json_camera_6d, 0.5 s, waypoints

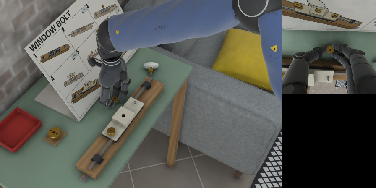R -90 15 1244, -1 64 77, 52 -66 55, 15, tips 0 -19 176, 15 20 178, -15 18 178. Base. Camera 992, 0 -64 -77
{"arm": {"position": [-0.090, 0.015, 1.244], "rotation": [-0.857, -0.402, 0.323, 0.515, -0.658, 0.549], "gripper": 0.015, "thumb": [0.000, -0.019, 0.176], "index": [0.015, 0.020, 0.178], "middle": [-0.015, 0.018, 0.178]}, "base": [0.000, 0.000, 0.000]}

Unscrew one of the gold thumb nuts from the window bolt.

{"arm": {"position": [-0.090, 0.015, 1.244], "rotation": [-0.850, -0.409, 0.331, 0.527, -0.653, 0.545], "gripper": 0.031, "thumb": [0.000, -0.027, 0.176], "index": [0.015, 0.027, 0.178], "middle": [-0.015, 0.026, 0.178]}, "base": [0.000, 0.001, 0.000]}
